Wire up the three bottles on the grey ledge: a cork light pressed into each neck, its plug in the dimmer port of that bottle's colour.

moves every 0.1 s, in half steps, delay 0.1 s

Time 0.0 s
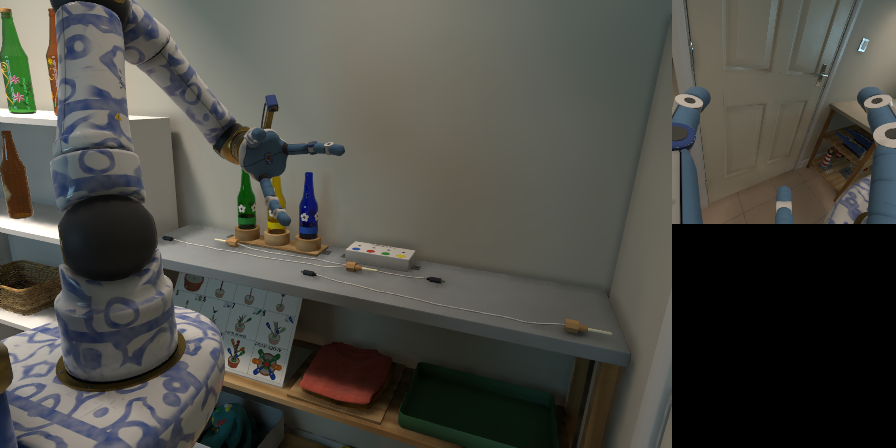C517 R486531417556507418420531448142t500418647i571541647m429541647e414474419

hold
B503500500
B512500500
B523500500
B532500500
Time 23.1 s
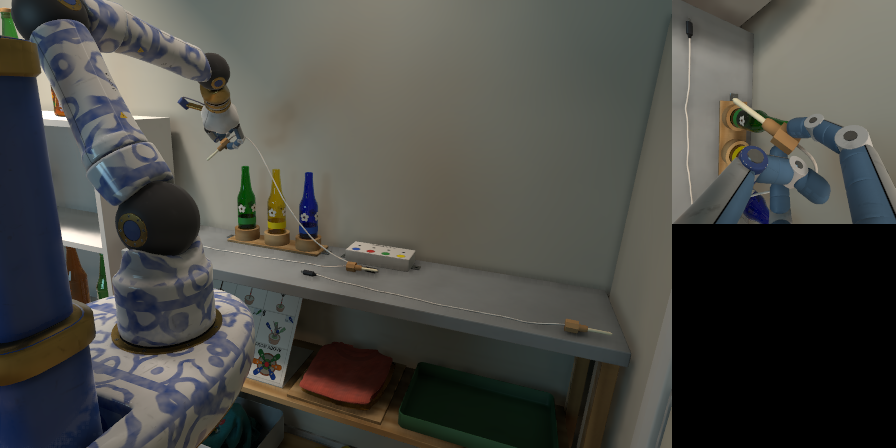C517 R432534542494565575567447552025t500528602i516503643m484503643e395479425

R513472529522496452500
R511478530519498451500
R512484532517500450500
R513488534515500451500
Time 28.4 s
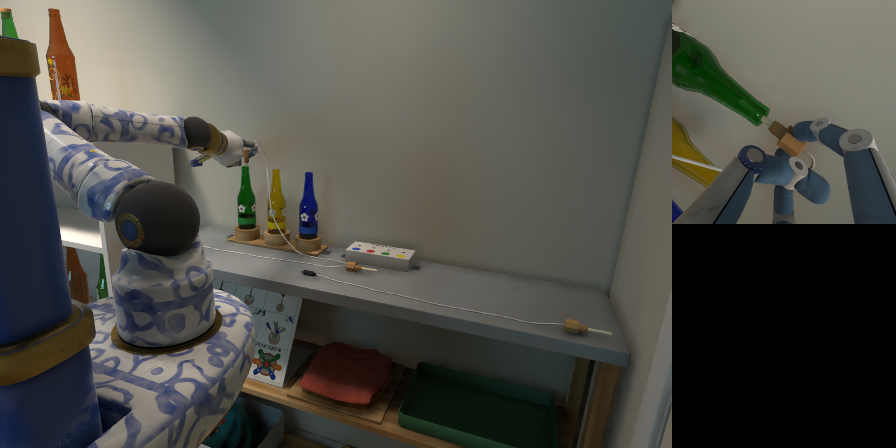C517 R442547558528532590508405531028t500528602i515511644m483510644e369519440

R498522501
R499524503
R497526504e499506503
R497526504e499508503
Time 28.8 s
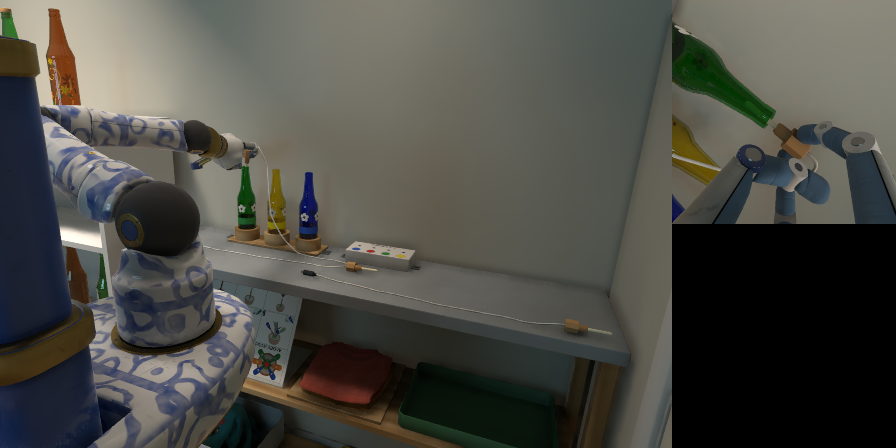C517 R442549557529532590508405531031t500528602i514516644m482512645e368521441

R497524504
R497526504
R497528504
R497526504
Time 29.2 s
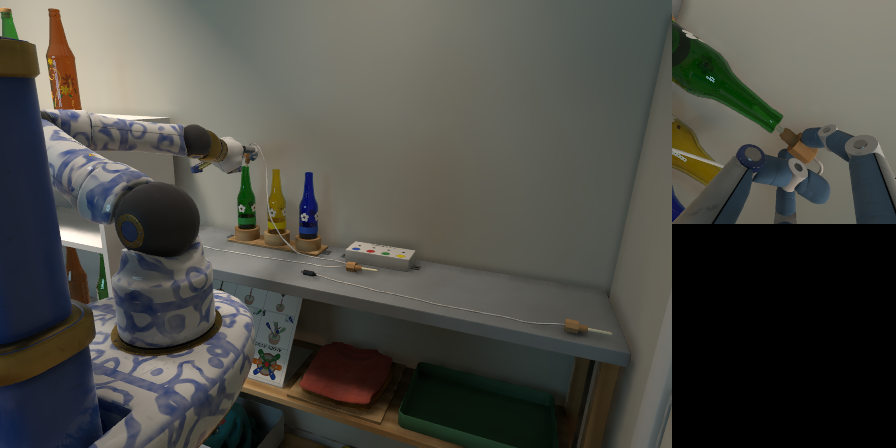C517 R442551557529532590508405531034t500528602i513521644m482513645e368523441

R498528505
R501524506
hold
hold
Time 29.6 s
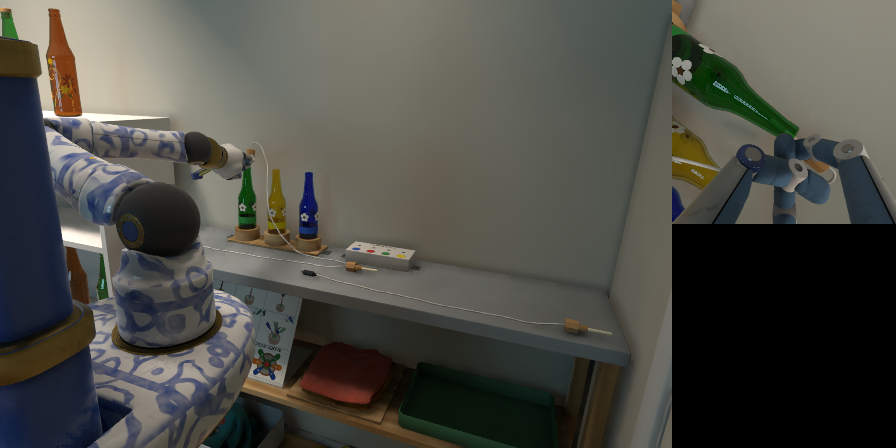C517 R441556558528533590508406532016t500528602i497511636m508497627e367526442

R500500500
hold
hold
hold
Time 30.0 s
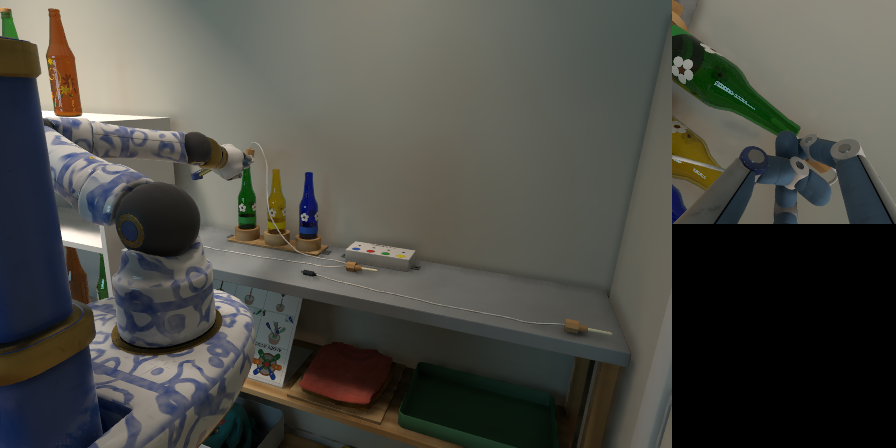C517 R441556558528533590508406532017t500529601i497509636m511496625e367526442

Ri517499510m492502511
Ri528505511m477511518
Rm476511517
Rm478513513
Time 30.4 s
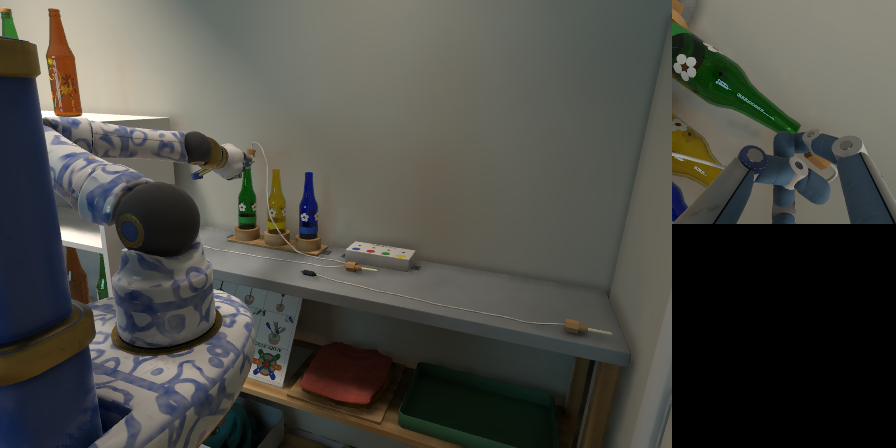C517 R442555557528533590508406532012t500528602i507510641m500499636e367526442

Ri528508506m480512507
Ri532508507
Ri522507504m490506502
Ri498500500m496503501
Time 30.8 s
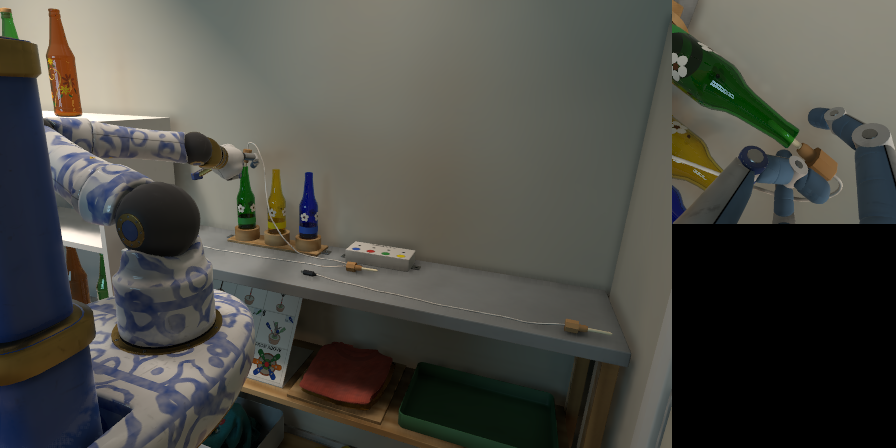C517 R441556558528533590508406532047t500528602i537516649m478513646e367526442

Ri487497498
Ri485496498
hold
hold
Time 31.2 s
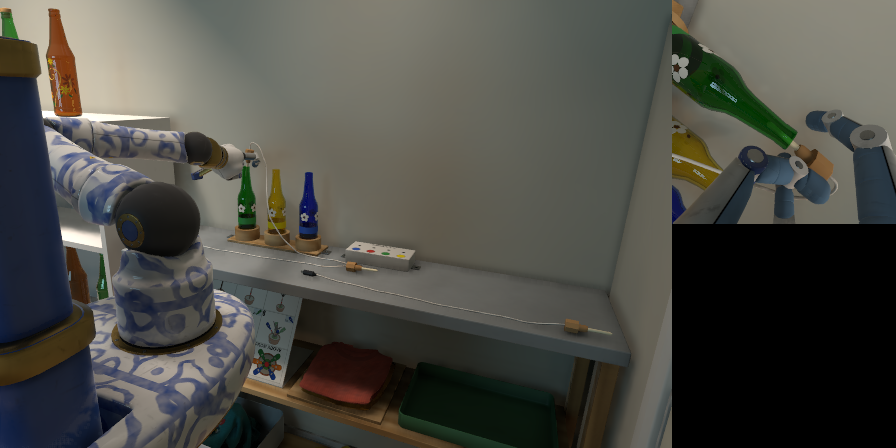C517 R441556558528533590508406532043t500528602i528515647m475514647e367526442

hold
hold
hold
hold
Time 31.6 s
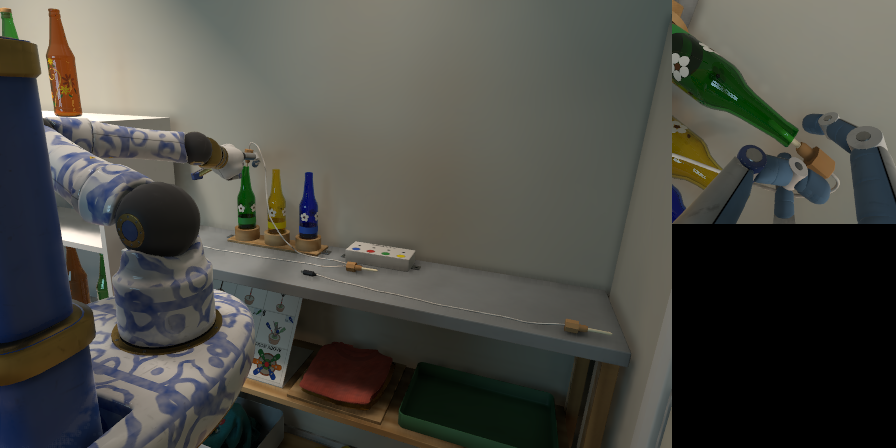C517 R441556558528533590508406532041t500528602i525514647m475514647e367526442

hold
hold
hold
hold
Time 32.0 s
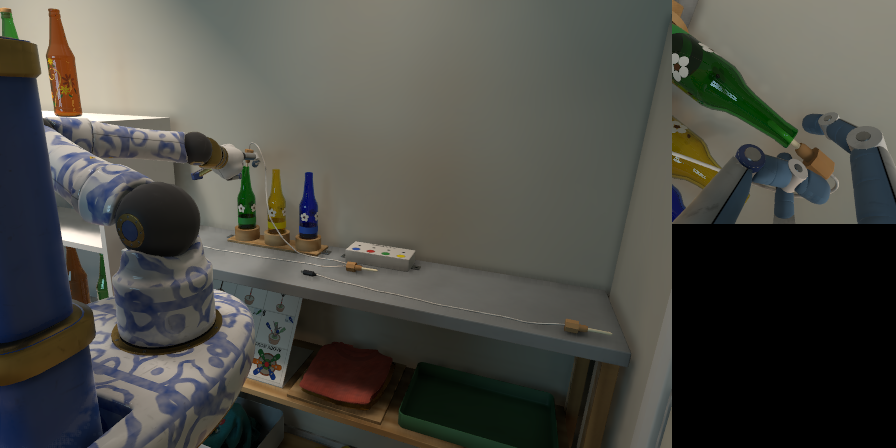C517 R441556558528533590508406532041t500528602i525514647m475514647e367526442

R504488503
R506474503
R507464505
R508458507
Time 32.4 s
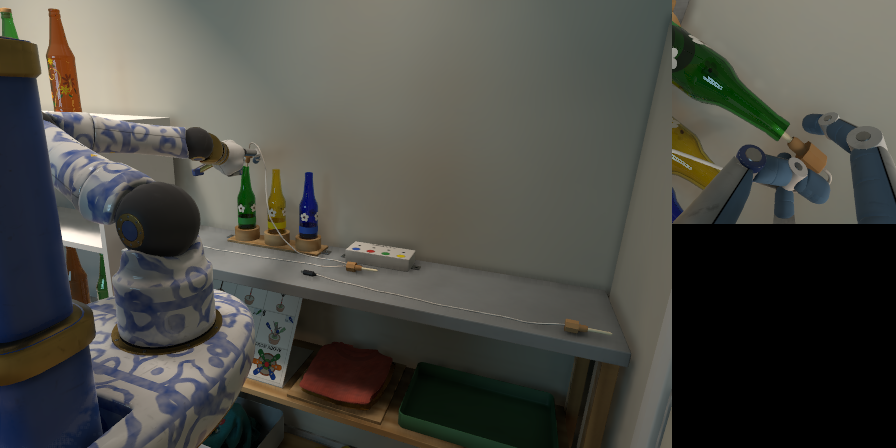C517 R442552558528533590508406532041t500528602i525514647m475514647e368523442

R511456508
R511456508
R508462507
R506470506
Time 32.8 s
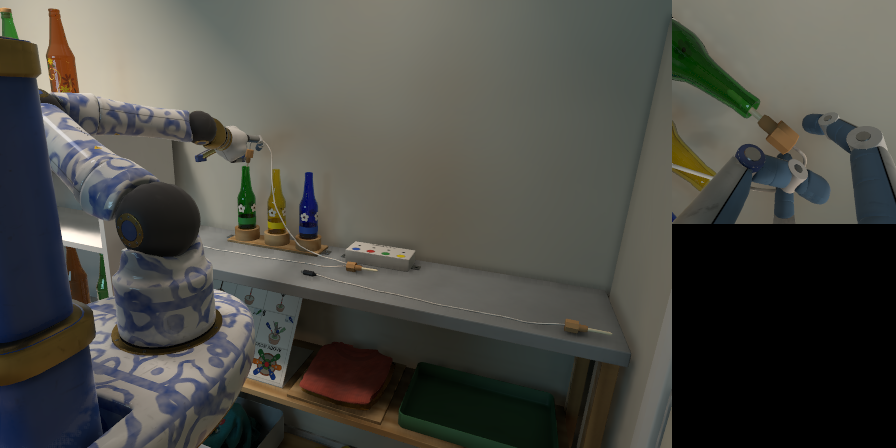C517 R444543560528533590508406532041t500528602i525514647m476514647e372516442

R504482503
hold
hold
hold
Ri485492500m514492501
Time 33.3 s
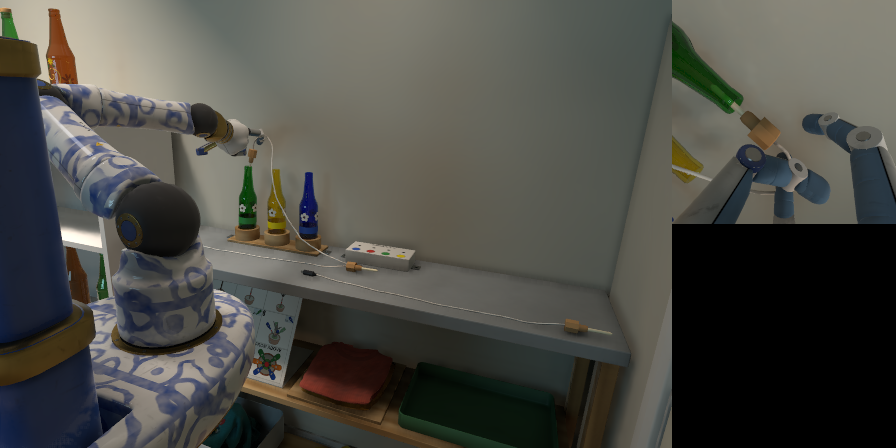C517 R445540561528533590508406532041t500528602i525514647m476514647e373512442

hold
Ri485492499m514492499
hold
Ri496498499m504498499
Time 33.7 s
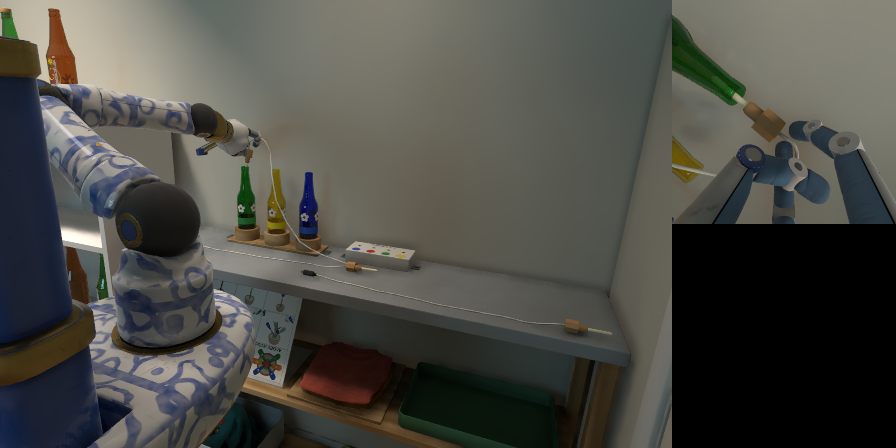C517 R445540561528533590508406532020t500528602i511506647m489506647e373512442

hold
hold
hold
hold
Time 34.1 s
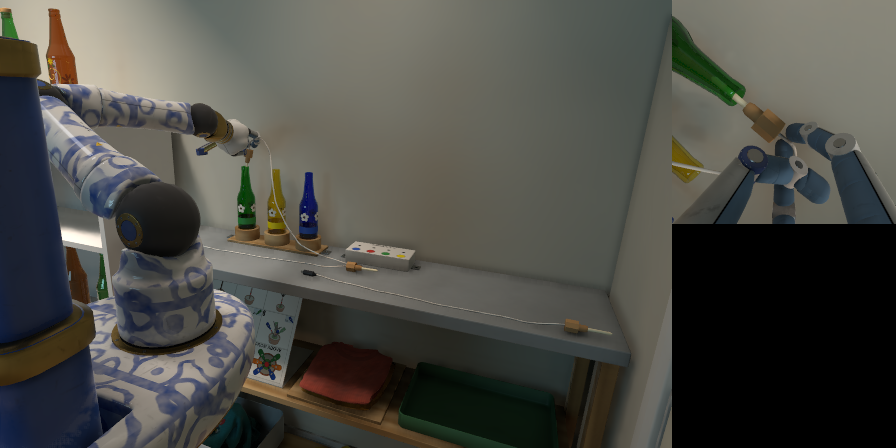C517 R445540561528533590508406532016t500528602i509506647m491505647e373512442

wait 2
R500504500
R500508500
R499510498
R498508496
R494508494i500499500
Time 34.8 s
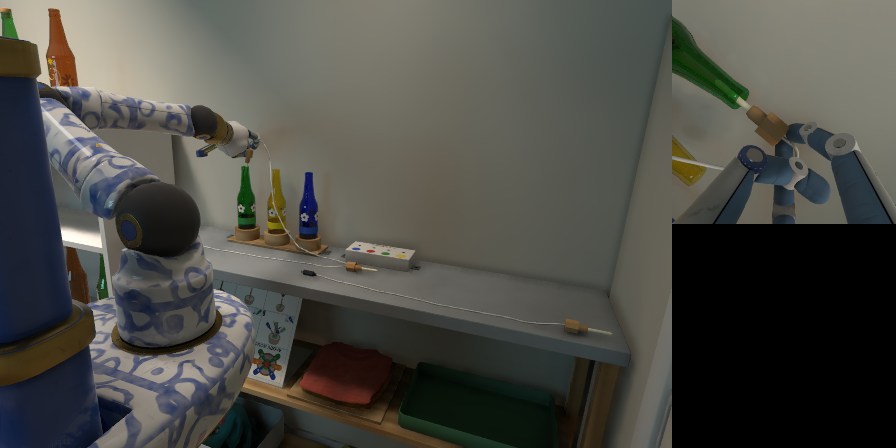C517 R445541561528533590508406532016t500528602i509506647m491505647e373513442

R493508495i500496499
R493510495i500493499
R493512495i501489498m500497499
R494514497i501485497m500494498
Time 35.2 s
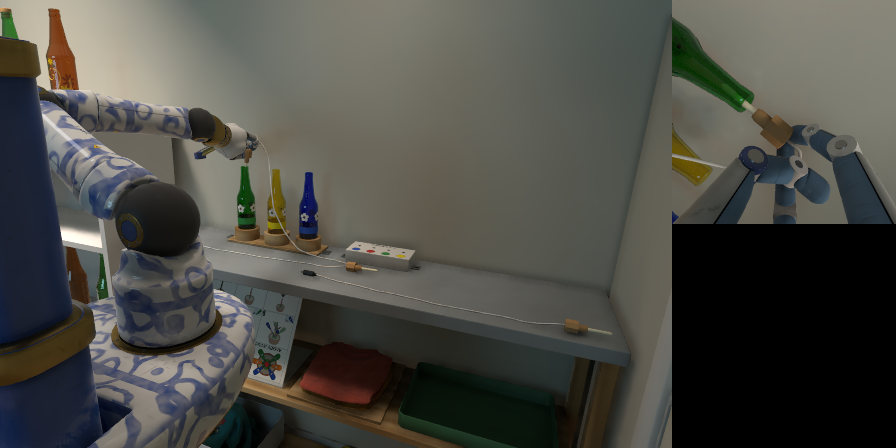C517 R444542559528533590508405532019t500528602i508509647m491507647e372515441

R496516500i501481495m501491497
R498520501i501476493m502488496
R498524501i500475493m502486496
R496528502
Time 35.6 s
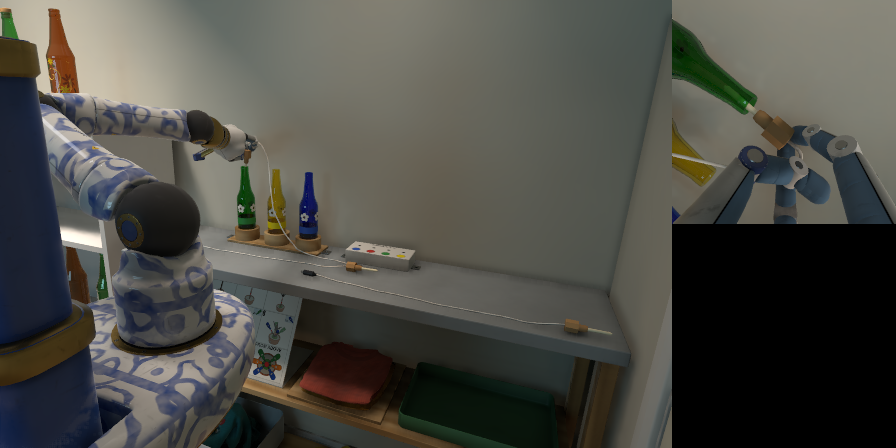C517 R443543559528532590508405531019t500528602i508510647m491508647e371516441

R495532503
R495534503i501491499m502495499
R498500505497500499500i502484497m503490497
R497496506i503476495m504483496
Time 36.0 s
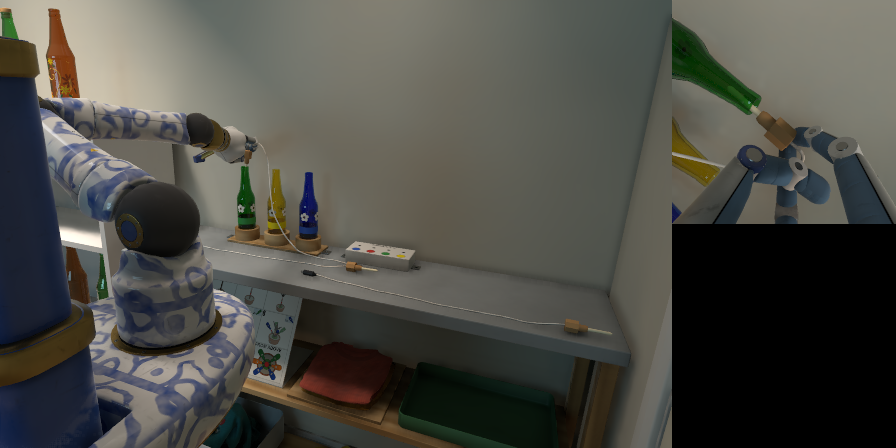C517 R443544558529531591508405530023t500528602i507514648m490512648e370518441

Ri500475493m504477493
Ri500475491m504479492
Ri499475491
hold
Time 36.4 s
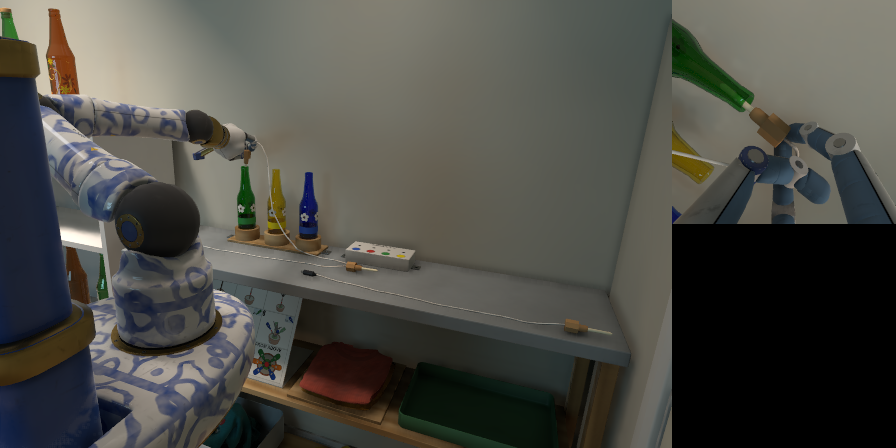C517 R443542559529531591508405530015t500528602i509504646m492502647e370517441

R497510504496498500500
R499504503
R499498503
R499494503
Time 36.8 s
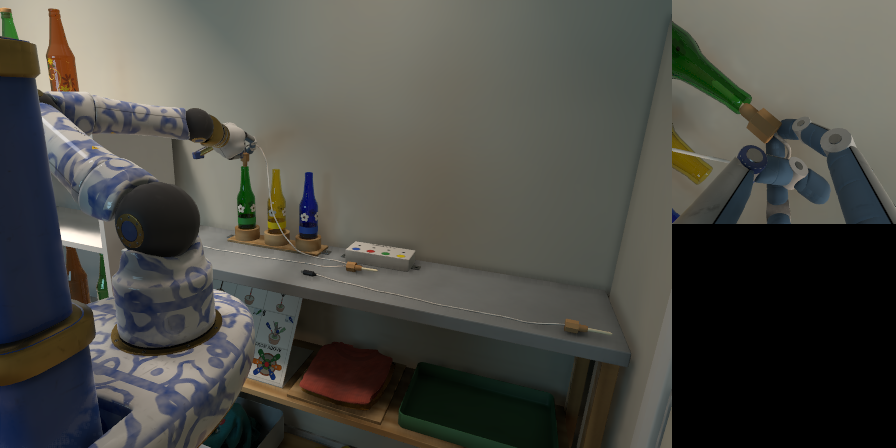C517 R443542559528532591508405531017t500528602i510495644m493494643e371515440

R499494503i498516504m498518505
Ri500526506m494529507
Ri505529508m492531508
Ri500510502m498510502
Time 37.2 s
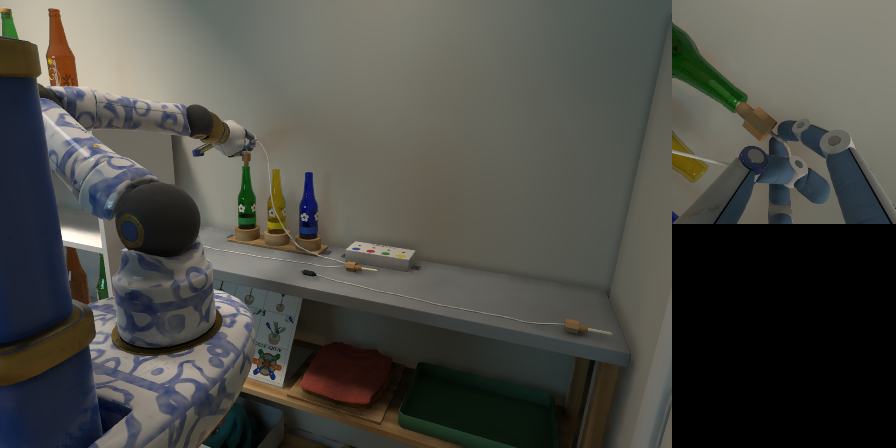C517 R443541559528533590508406532014t500528602i508503646m492503646e372513440

Ri499495499m502496499
Ri497489497m503490498
Ri499491498m502493498
Rm501496499
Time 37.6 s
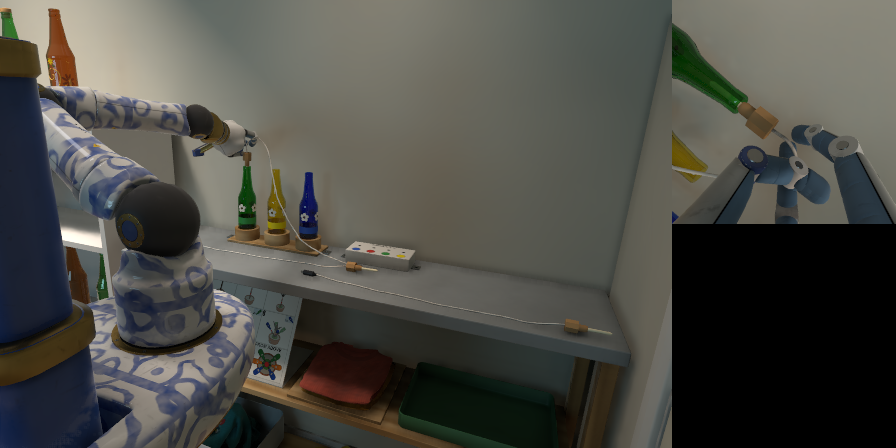C517 R443540559528533590508405532020t500528602i509510648m490509648e372513440

hold
hold
hold
R498504496
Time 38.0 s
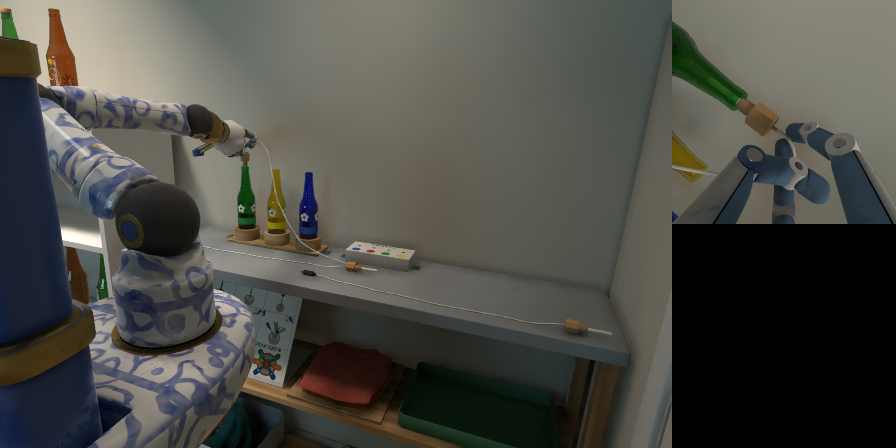C517 R443540559528533590508405532016t500528602i509506647m491505647e372513440

R494510494
R494512492
R494510494
R496506497
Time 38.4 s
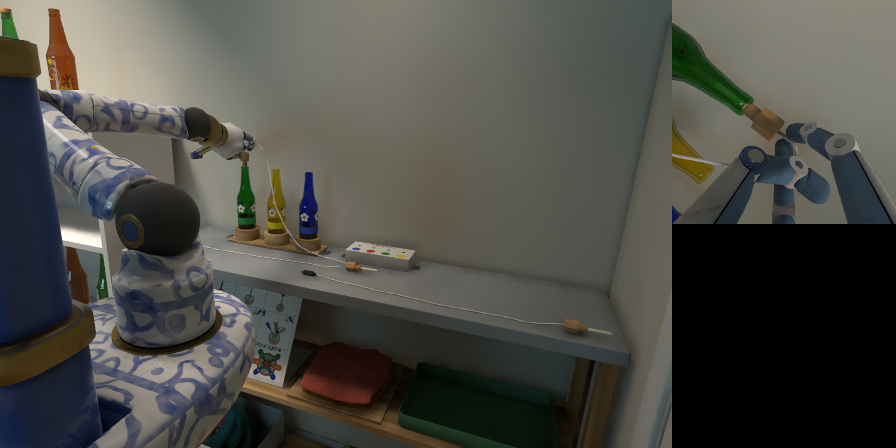C517 R442542558528533590508405532017t500528602i509506647m491505647e371515439

hold
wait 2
Ri498498499m502499500
hold
hold
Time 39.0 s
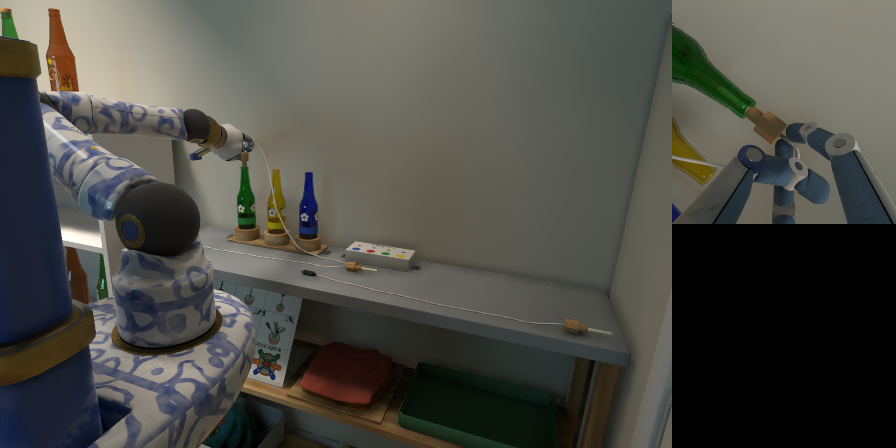C517 R441543558528533590508405532016t500528602i509506647m491505647e370515439

Ri499499500
hold
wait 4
R501504497
R501508497
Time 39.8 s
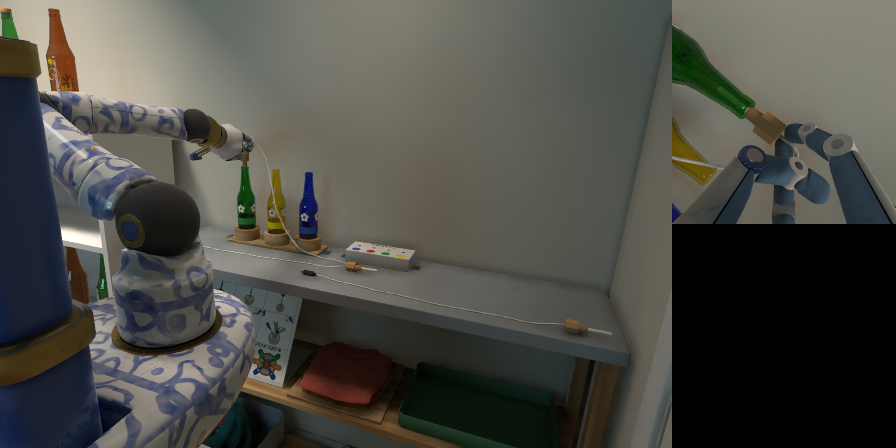C517 R441543558528533590508405532015t500528602i508505647m493504647e370515439

R500512500
R500516500i498497499
R500518500i497494498m501496499
R499520498i497489496m501492497
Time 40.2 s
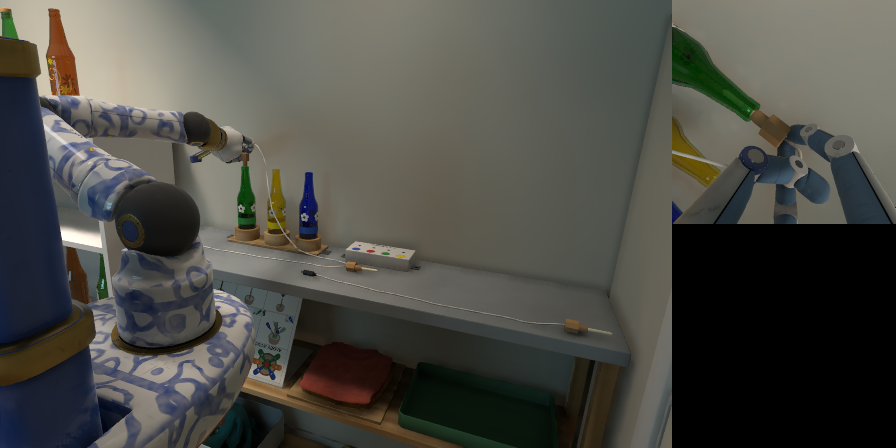C517 R441544558528532590508405531018t500528602i508509648m493508648e369517439

R500522500i496483494m502487496
R500522500i496478492m503482494
R500520500i496476490m503480493
R500522500
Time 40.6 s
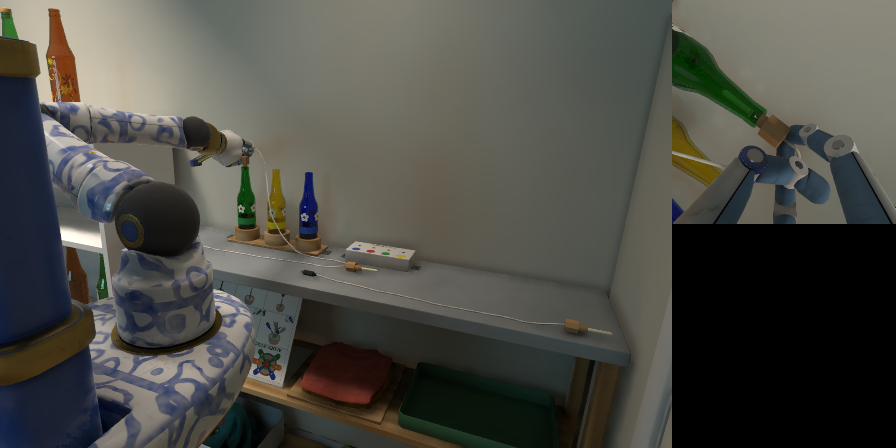C517 R441547557528532590507405531014t500528602i507505647m492504647e368520440

R500524500
R498528501i499505502m501506502
R498528501i499507502m501508502
R499526503i498505502m501507502
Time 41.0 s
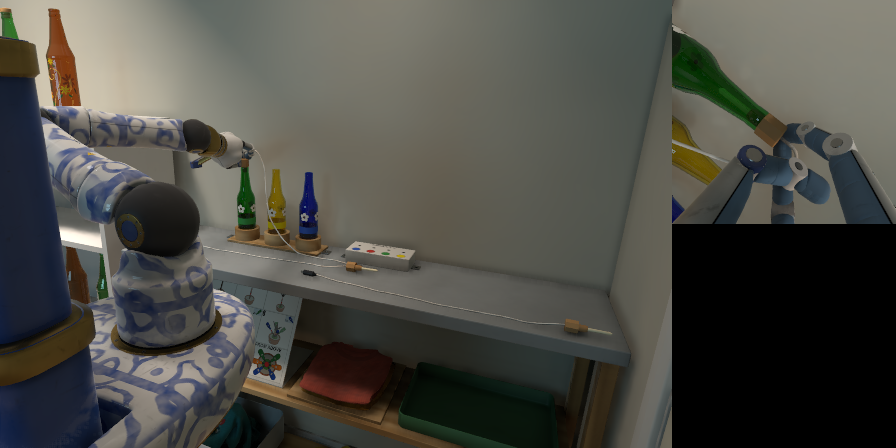C517 R441548557528531591508405530014t500528602i508505647m493505646e368522440

R501518502i498493499m501496499
R500518500i497481496m501484497
R500520500i497479494m501477494
R500524500
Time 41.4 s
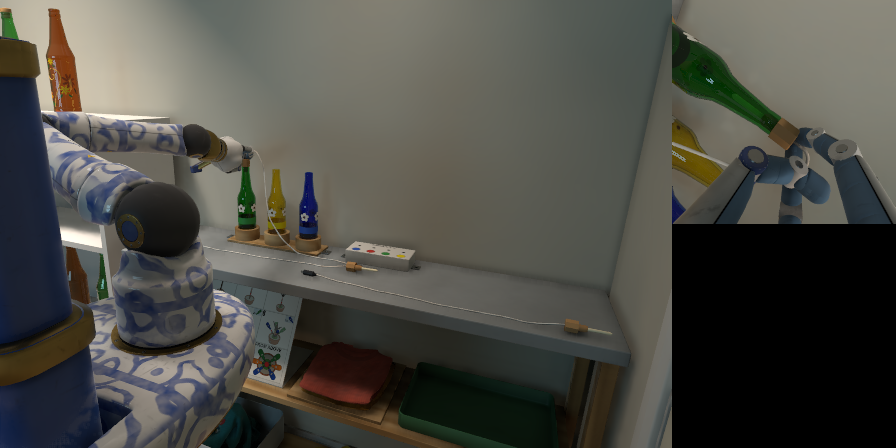C517 R441551557528532591508405531027t500528602i508517650m493516649e367524441

R501528502
R499530503
R499532503
R499532503
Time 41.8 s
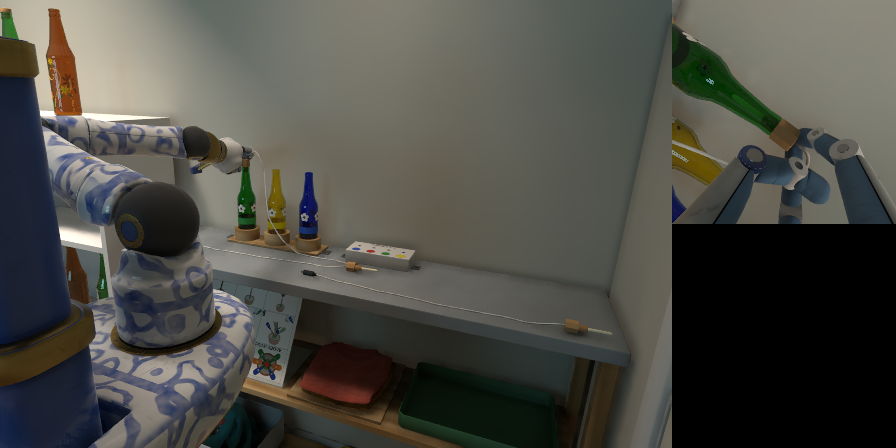C517 R441551557528530591507405529027t500528602i508517649m493516649e367526441

hold
hold
hold
R500518504
R500510504
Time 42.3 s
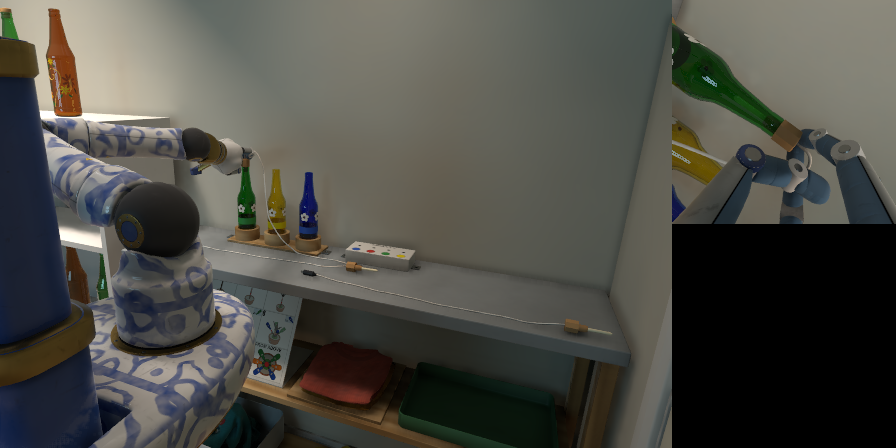C517 R441551557528530591507405529029t500528602i508519649m493518649e367526441

R501502506
R501498506
R500502504
hold
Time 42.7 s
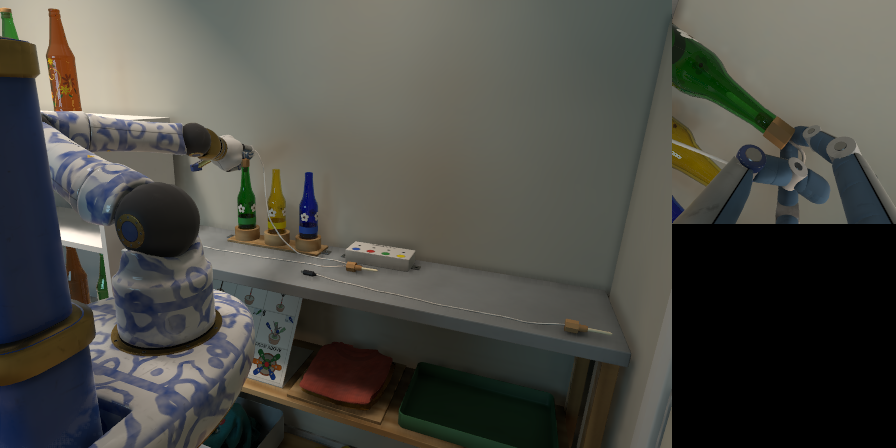C517 R441549557528531591507405530019t500528602i508510648m493509647e368523441

hold
R501512502
Ri508504500m493503500
Ri512507499m488507499
Ri512507498m488507498
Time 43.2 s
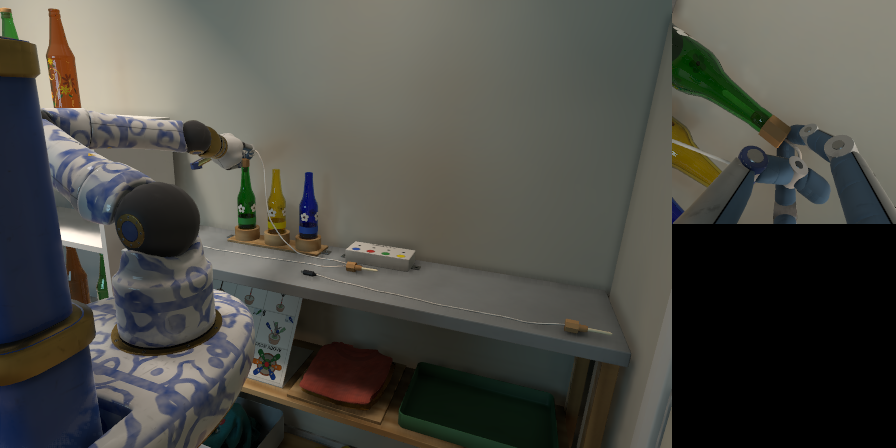C517 R441549558528532590507405531020t500528602i509510647m492509646e368523441

Ri514504498m486504498
Ri517504498m490504500
Ri509501501m497501502
Ri500499502m501499502
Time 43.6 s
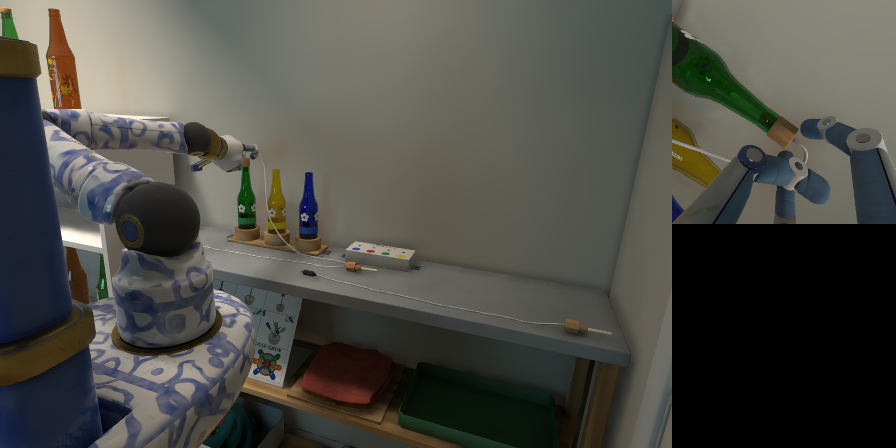C517 R441550558528533590508405532038t500528602i523515645m478514645e368523441

Ri494497502
Ri494496500m501498500
Ri496497500
hold
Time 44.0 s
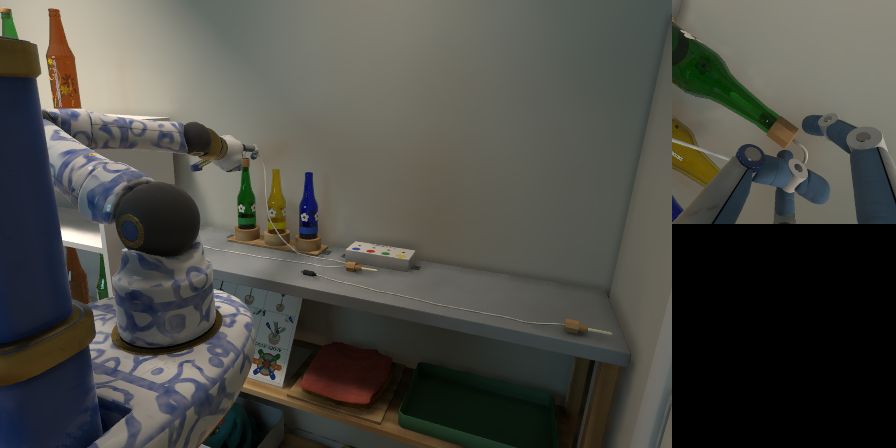C517 R441550558528533590508406532037t500528602i523513647m479513647e368522441

hold
R498498488499500498500
R499496473497500495500
R504498461486502482500
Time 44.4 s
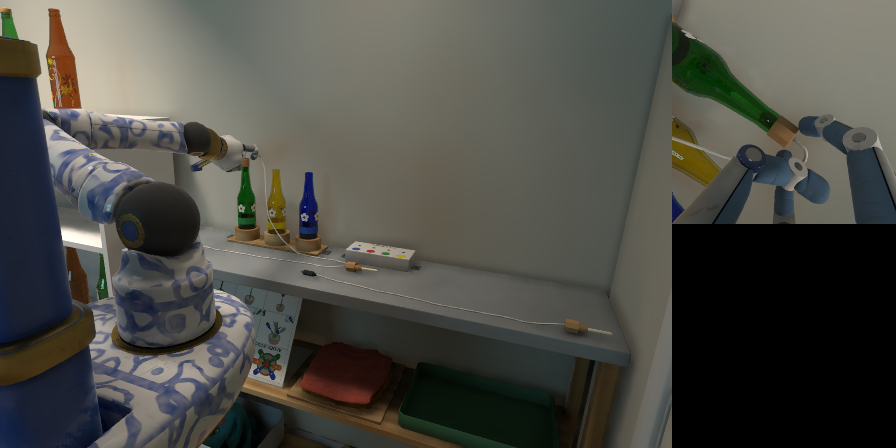C517 R441550557528533590507406532036t500528602i521512647m479512646e368522440

R513504457475504470500
R519510458466504461500
R523514463459502456500
R527518465454500456500
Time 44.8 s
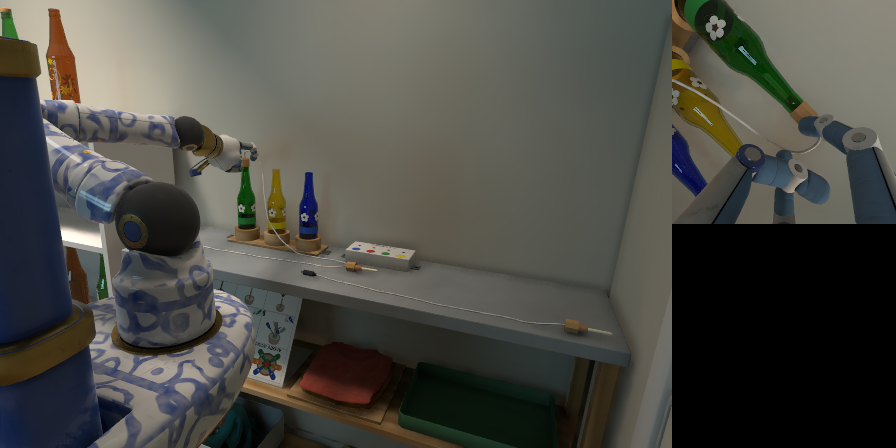C517 R443551548536540584490412546036t500528602i521512647m479512646e366517434

R531518468453498459500e513470495
R534520466453496462500e500506509
R539526463452494464500e493530517
R546530462448492466500
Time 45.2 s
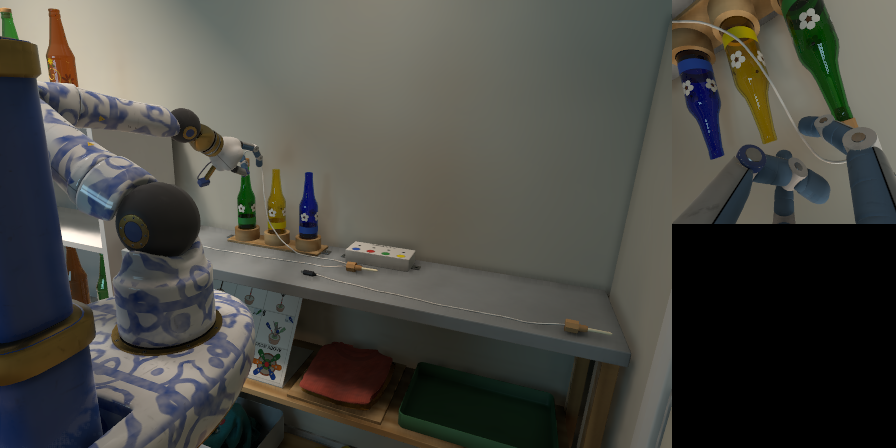C517 R450555541549553569466439571035t500528602i521512647m479512646e369511433

R549530460447490469500
R554532460447488472500
R557534458447486473500
R560538459447484476500
